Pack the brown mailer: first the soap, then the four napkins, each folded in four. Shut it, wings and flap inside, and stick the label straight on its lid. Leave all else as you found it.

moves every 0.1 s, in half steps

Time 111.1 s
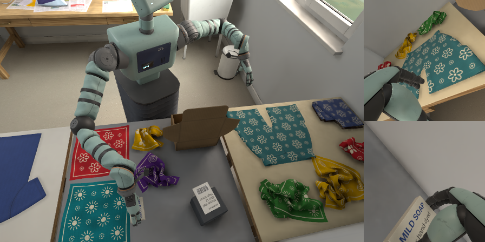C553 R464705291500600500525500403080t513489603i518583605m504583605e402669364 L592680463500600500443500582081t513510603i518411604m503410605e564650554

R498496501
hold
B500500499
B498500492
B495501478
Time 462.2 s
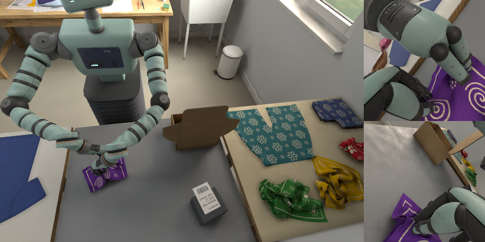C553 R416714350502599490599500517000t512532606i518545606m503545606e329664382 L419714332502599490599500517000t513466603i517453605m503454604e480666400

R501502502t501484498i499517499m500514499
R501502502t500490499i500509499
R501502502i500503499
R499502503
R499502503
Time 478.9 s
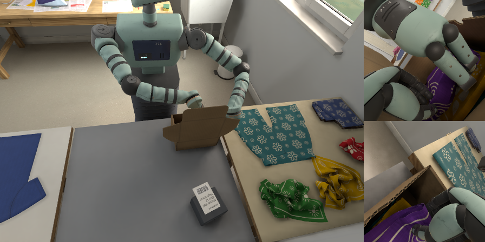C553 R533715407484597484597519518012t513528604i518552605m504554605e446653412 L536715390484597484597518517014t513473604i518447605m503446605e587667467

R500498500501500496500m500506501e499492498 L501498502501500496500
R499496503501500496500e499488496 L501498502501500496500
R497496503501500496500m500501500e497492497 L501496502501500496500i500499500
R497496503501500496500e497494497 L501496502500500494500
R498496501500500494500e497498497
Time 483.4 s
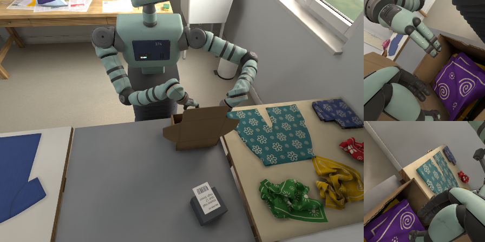C553 R518694407502599486598500518024t513521604i518558605m504558605e435687425 L543694393503599486598500517026t513480604i517441605m503441606e592651468

Le476584498
L498498501500500500500e466590495
Le458590489
Le450588486
Le444582479
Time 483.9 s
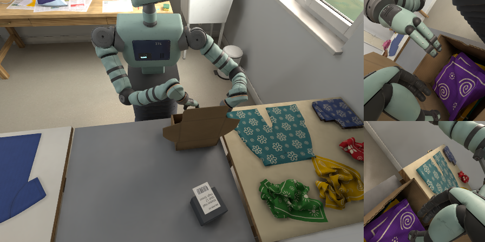C553 R518694407502599486598500518024t513521604i518558605m504558605e435687425 L543694393502599486598501517026t513480604i517441605m503441606e583674467

Le436574476
Le438560475
Le460534482
hold
hold
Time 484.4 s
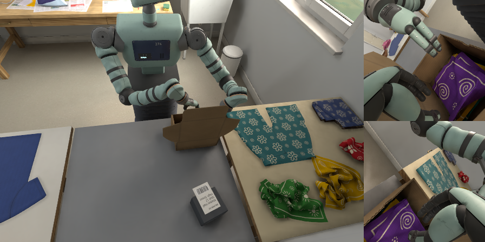C553 R518694407502599486598500518024t513521604i518558605m504558605e435687425 L543694393502599486598500518026t513480604i517441605m503441606e571687463

hold
R484494497503506497500t500497500i500503500m500503500e482500490 L496492501503494503500t500503500i500498500m500498500
R468490492508514493500t500492500i500508500m500508500e458500477 L494488502505488509500t500507500i500493500m500493500
R451486487511520490500e436500469 L491484503507482513500
R440482485514524487500e421500468 L488482502508476516500
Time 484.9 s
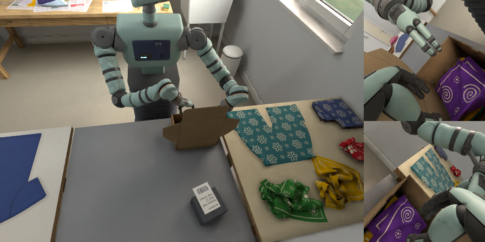C553 R511692405507599492600493506038t513514604i518565605m504564605e426687421 L542692394496599490596506528038t513486604i518435606m503435606e571687463

R435482485516528484500e414498471 L488480502511472519500
R435482485517528483500e412496478 L489482504511472519500
R435482485518526485500e423504493 L491482503511474519500
R435482485516528486500 L491482503511474519500
R435484485516528486500 L491482503510474518500
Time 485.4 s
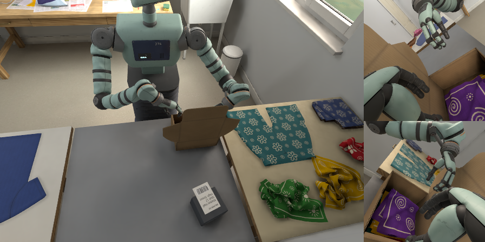C553 R496688401520598503596481480040t513513604i518566605m504565605e404689417 L539688394481598497584518551040t513487604i518434606m503434606e571688466

R437482484516528486500 L491482503508474518500
R435482485516528486500 L491482503509472520500
R435484485516526486500e449518529 L489482504511472519500e491514510
R435484485516526484500e454518531 L489482504510474518500e488514508
R435484485514528485500e454516531 L489482504508474518500
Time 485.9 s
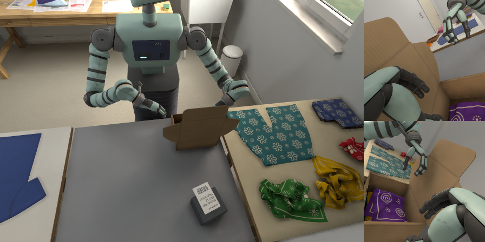C553 R477684396537592511582472450040t513513604i518566605m504565605e389693424 L536684395463593499562526574040t513487604i518434606m503434606e570691469

R435484485514528487500e456512530 L489482504509474520500
R437482484516528486500 L489482504511474519500
R438482486516528486500 L491482503510474518500
R436484486516528486500 L491484503510474518500
R436484486516526484500e464508536 L489482506509474520500
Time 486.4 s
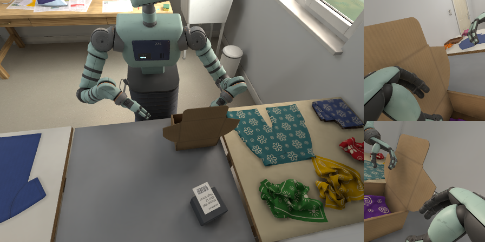C553 R460679391553584512562472426040t513513604i518566605m504565605e376696433 L533679395447585496536527589040t513487604i518434606m503434606e569694473

R436484486516528484500e468508537 L489482506509472520500
R438484486516528486500e470504534 L489484506511472519500
R438482486514528487500e469500532 L489484504511474519500
R438482486514528487500e471500531 L491482503510474518500
R438484486516528486500e473500531 L491482505508474518500
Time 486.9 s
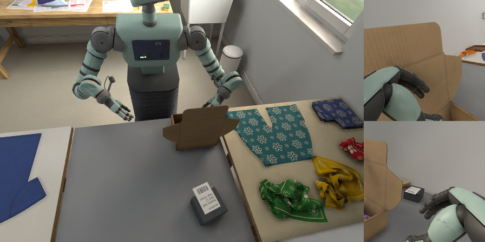C553 R443675387567574508536478409040t513513604i518566605m504565605e367697443 L530675396434574489507522597040t513487604i518434606m503434606e567697477

R438484486516528484500e473500531 L489484506509474520500
R437484488516528484500e474498528 L489484506511474519500
R437484488516526486500e475496526 L489482506510474518500
R440484487514526487500 L489482506508474518500
R452486489511522488500 L491486505508478516500
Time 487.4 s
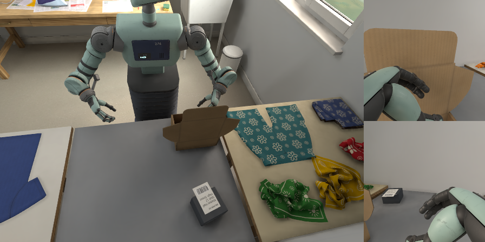C553 R427671382578563500509489401040t513513604i518566605m504565605e360696450 L527671396426563477480511597040t513487604i518434606m503434606e565699480

R466490495507516491500 L493490505506486511500
R484494497505508496500 L497494503504492505500
hold
R501498502
hold
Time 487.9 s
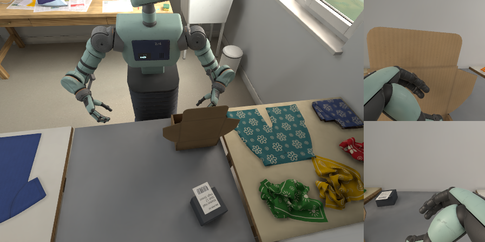C553 R424670381579561498504492400040t513513604i518566605m504565605e358695452 L526670396425561475474508596040t513487604i518434606m503434606e565699480

B500501500
B498508501
B494520502
B490534503
B486545505
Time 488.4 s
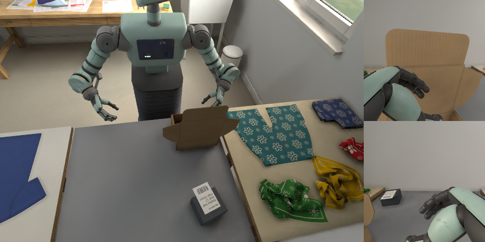C553 R431671384580560499504492400040t513513604i518566605m504565605e366695455 L533670400425562475474508596040t513487604i518434606m503434606e573699485

B484553506
B483556506
B484555505
B485550505
B488541504
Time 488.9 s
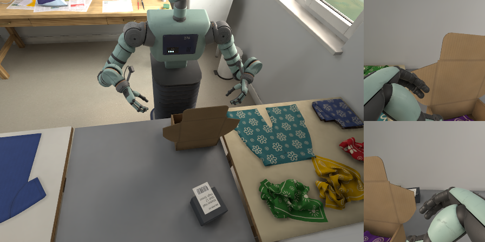C553 R463670397579561500507491401040t513513604i518566605m504565605e394695466 L565670415425561473472508596040t513487604i518434606m503434606e600699500

B492529503
B496515502
hold
R489500498
hold
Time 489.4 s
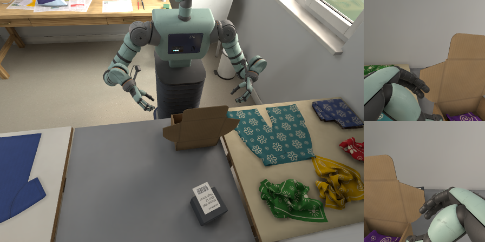C553 R470670400580561501507492401040t513513604i518566605m504565605e402695469 L571670418426561473472508596040t513487604i518434606m503434606e608699504

hold
hold
hold
hold
hold
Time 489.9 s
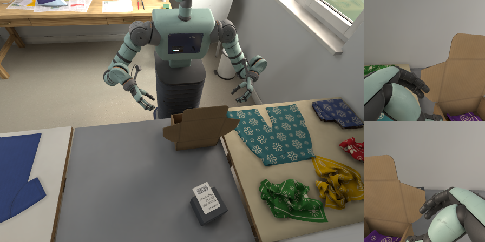C553 R471670401579561500507491401040t513513604i518566605m504565605e402695469 L572670419426561472471508595040t513487604i518434606m503434606e608699504

hold
R500498500 L500496500
R504496486 L506498487
R507496470 L511498471
R508498451 L513498453
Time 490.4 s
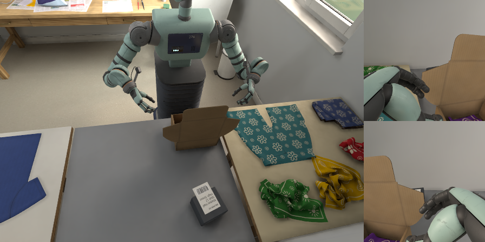C553 R471670397579561501507492401040t513513604i518566605m504565605e403694466 L573670416426561473472508596040t513487604i518434606m503434606e608698501

R510498437e528494452 L515498440e491492450
R514498436e533494450 L515498435e488492447
R514498438e532492453 L512498438e488490449
R516496442 L510496444e487490451
R519496445 L508498444
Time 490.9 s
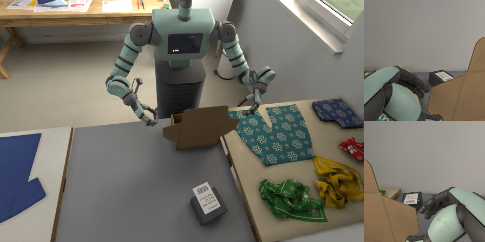C553 R475670378579561501508492401040t513513604i518566605m504565605e410692453 L577670397426561473472508596040t513487604i518434606m503434606e606695488

R524504447 L501504442
R530510451 L493510443
R537520468 L478520457
R542528487 L465528472
R538526499 L464526487
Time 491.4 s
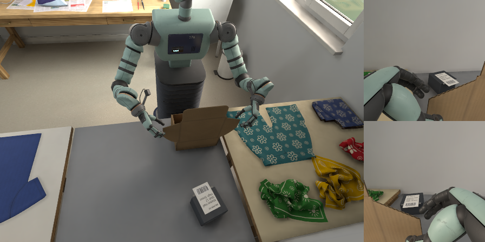C553 R485676368579561501508492401040t513513604i518566605m504566605e419692447 L572676384426561473472508596040t513487604i518434606m503434606e600695479

R532520506 L469520496
R517510505 L481510500e478512497
Le486506496
R501498502
hold
Rt500503500i500497500m500497500 Lt500497500i500503500m500504500
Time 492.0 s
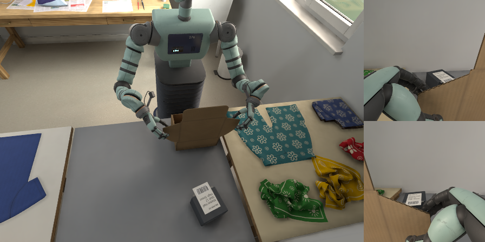C553 R488678369579561501507492401040t513513604i518566605m504566605e422694447 L569678384426561473471508595040t513487604i518434606m503434606e596697479

Rt500505500i500495500m500495500 Lt500495500i500505500m500506500
R499496503i500495500m500495500 Lt500495500i500505500
Rt500504500i500495500m500495500e508502499 Lt500495500i500506500m500506500
Rt500504500i500495500m500495500 Lt500496500i500506500m500506500
Ri500495500m500495500 Lt500496500i500506500m500506500
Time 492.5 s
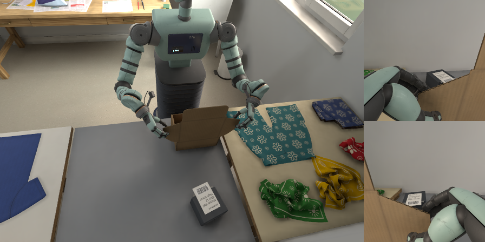C553 R488678369579561501507492401028t513518604i518559605m504559605e423694448 L569678384426561472471508595026t513481604i517442606m503442606e596697479

Rt500503500i500495500m500495500 Lt500496500i500506500m500506500
Rt500503500i500495500m500495500 Lt500496500i500506500m500506500
Rt500504500i500495500m500495500 Lt500496500i500506500m500506500
Ri500494500m500495500 Lt500496500i500506500m500506500
Rt499504500i500494500m500494500 Lt500496500i500506499m500506499
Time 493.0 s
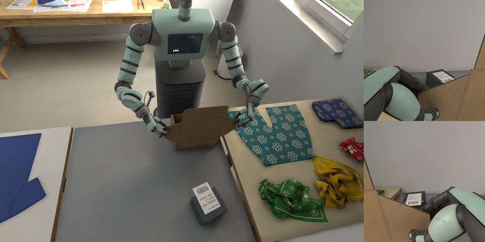C553 R488678369579561501507492401016t513523604i518552606m504551606e423694448 L569678384426561473471508595012t513476604i517450606m503451606e596697479

Rt499504500i500494500m500494500 Lt500495500i500506499m500506499
Rt500504500i500494500m500494500 Lt500495500i500506500m500505500
Rt500504500i500494500m500494500 Lt500495500m500504500
Rt500504500 Lt500495500i500503500
Rt500504500 Lt500499499
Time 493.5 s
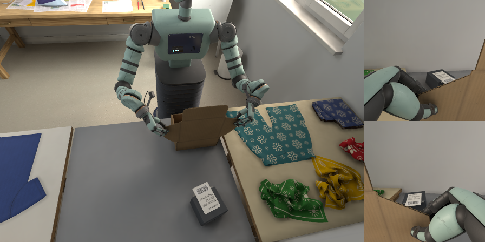C553 R488678369579561501507492401003t513528604i518544606m504543606e423694447 L569678384426561472471508595001t513470605i518457606m503457606e596697479

Rt500505500i500498499 Lt500493497i500505498m501503498
Rt500501500i500497499m500498499 Lt501487495i499509496m501505497
Rt501507498i499493498m500496498 Lt501483494i499511495m501506497
Rt501512495i499490496m500494497 Li499510496
Rt502516494i499488495m500493497
